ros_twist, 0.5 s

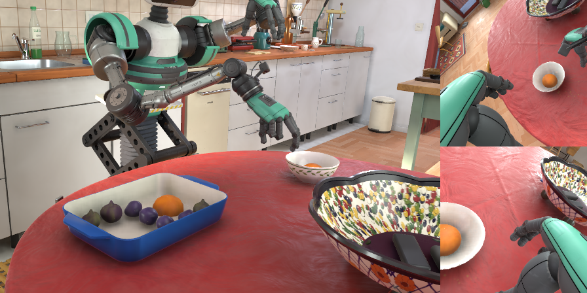R 697 -149 126, 5 21 -98, 100 -1 5, 79, tips 15 0 124, 24 93 125, 6 93 126, -10 41 65, -22 40 58. L 489 31 386, 0 0 -100, -100 0 0, 96, tips 15 12 123, 21 -106 124, 4 -106 125, -13 -107 122, -28 -104 102. Camera 1284 -1120 444, -60 75 -29, 77 64 5

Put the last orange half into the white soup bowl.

right_twist: {linear: {x: -0.067, y: -0.233, z: 0.001}, angular: {x: -0.17, y: 0.05, z: -0.25}}
right_gripper: {position: 0.078}
right_thumb: {thumb_x: 0.000, thumb_y: 0.000, thumb_z: 0.000}
right_index: {index_x: 0.000, index_y: 0.000, index_z: 0.000}
right_middle: {middle_x: 0.000, middle_y: 0.000, middle_z: 0.000}
right_ring: {ring_x: 0.000, ring_y: -0.002, ring_z: 0.001}
right_little: {little_x: 0.001, little_y: -0.002, little_z: 0.004}
left_twist: {linear: {x: 0.000, y: 0.000, z: 0.000}, angular: {x: 0.00, y: 0.00, z: 0.00}}
left_gripper: {position: 0.096}
left_thumb: {thumb_x: 0.000, thumb_y: 0.000, thumb_z: 0.000}
left_index: {index_x: 0.000, index_y: 0.000, index_z: 0.000}
left_middle: {middle_x: 0.000, middle_y: 0.000, middle_z: 0.000}
left_ring: {ring_x: 0.000, ring_y: 0.000, ring_z: 0.000}
left_little: {little_x: 0.000, little_y: 0.000, little_z: 0.000}
